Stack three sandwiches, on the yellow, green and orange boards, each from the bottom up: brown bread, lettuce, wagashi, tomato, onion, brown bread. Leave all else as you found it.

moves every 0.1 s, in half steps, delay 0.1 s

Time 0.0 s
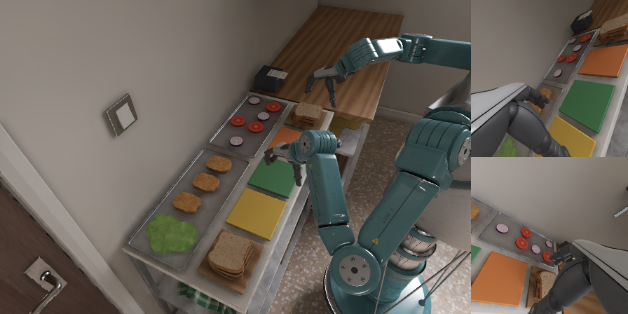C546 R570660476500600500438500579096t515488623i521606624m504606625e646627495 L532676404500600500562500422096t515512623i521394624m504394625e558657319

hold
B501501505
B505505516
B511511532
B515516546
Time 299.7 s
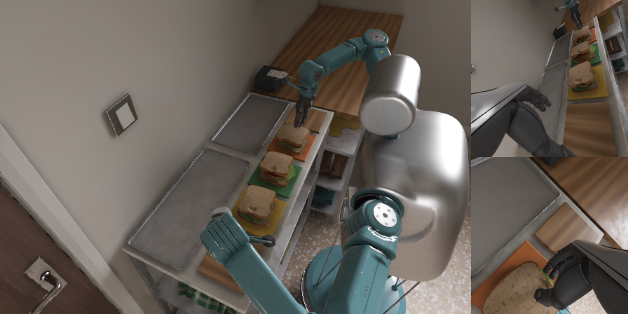C546 R556700489472580446536560571030t515524624i521569625m504569625e626640527 L490671344500600500525500403084t515503624i521404625m504404625e539658280

R505482511
R505474511
R507460514502498499500
R511444523504494500500
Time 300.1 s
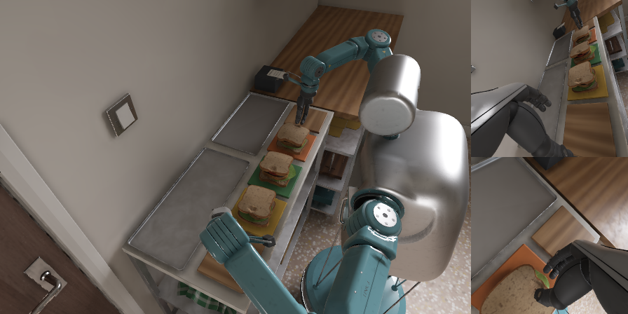C546 R557696491472580446536560571030t515524624i521569625m504569625e628639527 L490671344500600500525500403084t515503624i521404625m504404625e539658280

R521436539509486500500
R532442560516476501500
R539450570519470502500
R539458570521468501500e546508498
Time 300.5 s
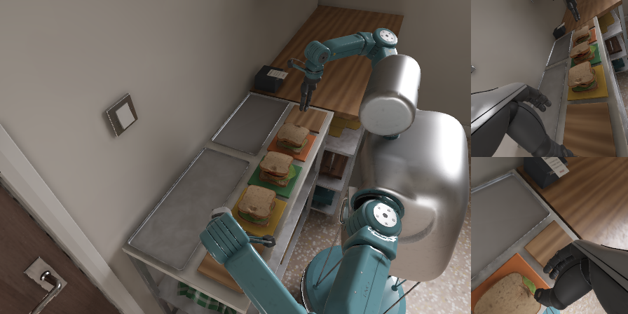C546 R563684501478584450526554580030t515524624i521569625m504569625e636640527 L490671344500600500525500403084t515503624i521404625m504404625e539658280

R538460568522468500500
R539460570522468500500
R539460570521470501500
R536464569516476501500
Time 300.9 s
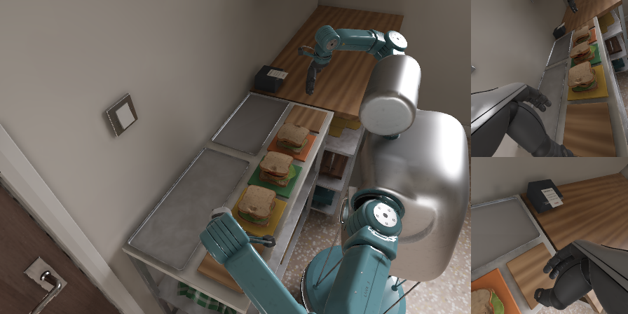C546 R571675516488591459507542591030t515524624i521569625m504569625e645644526 L490671344500600500525500403084t515503624i521404625m504404625e539658280

R526472549512484501500
R514488524
R503496505502498499500
hold
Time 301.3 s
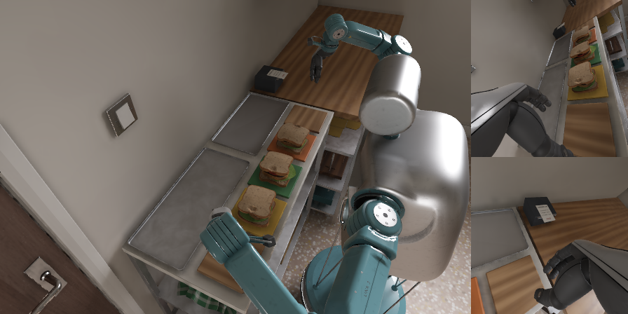C546 R576671525491593464497536593030t515524624i521569625m504569625e648646526 L490671344500600500525500403084t515503624i521404625m504404625e539658280

R499500498
hold
hold
hold
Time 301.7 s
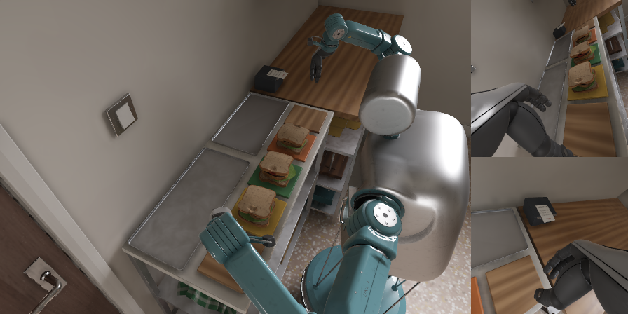C546 R576671524492593464497536593030t515524624i521569625m504569625e648646526 L490671344500600500525500403084t515503624i521404625m504404625e539658280

hold
hold
hold
hold
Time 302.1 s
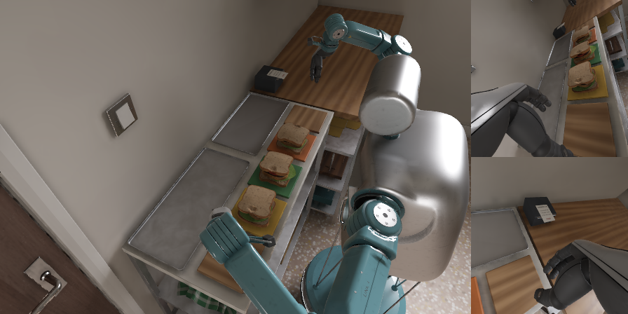C546 R576671524492593464498536593030t515524624i521569625m504569625e648646526 L490671344500600500525500403084t515503624i521404625m504404625e539658280

hold
hold
hold
hold
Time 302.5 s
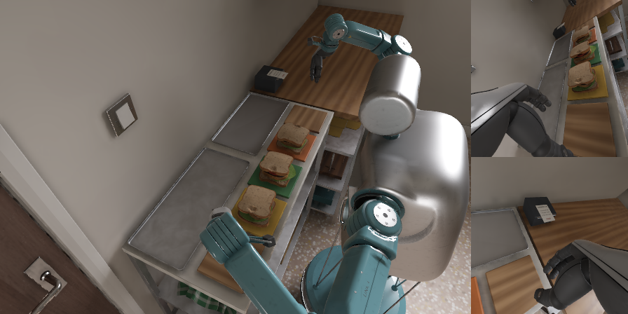C546 R576671524492593464498536593030t515524624i521569625m504569625e648646526 L490671344500600500525500403084t515503624i521404625m504404625e539658280

done
